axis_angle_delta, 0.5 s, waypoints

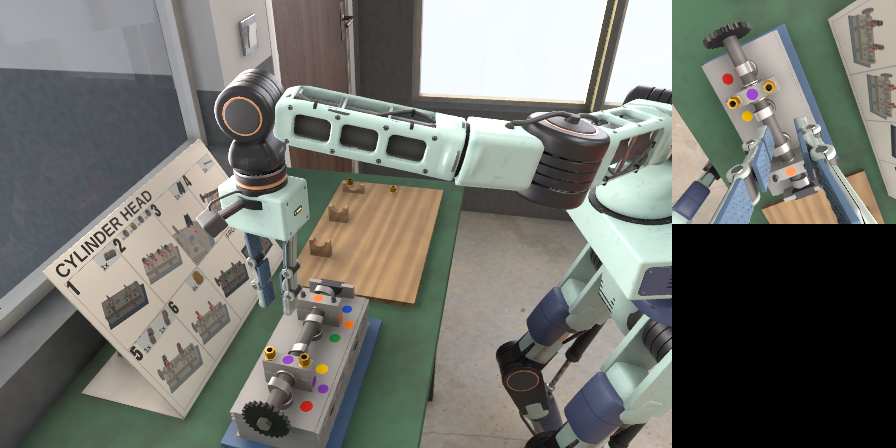R 637 215 192, 1 1 -100, 89 -45 1, 27. Base. Camera 532 778 688, 2 -83 -56, -100 1 -6

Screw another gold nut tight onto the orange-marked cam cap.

position: -6.9 -17.7 -1.3; rotation: -0.05 0.00 1.00 19.0
base: 0.0 0.0 0.0
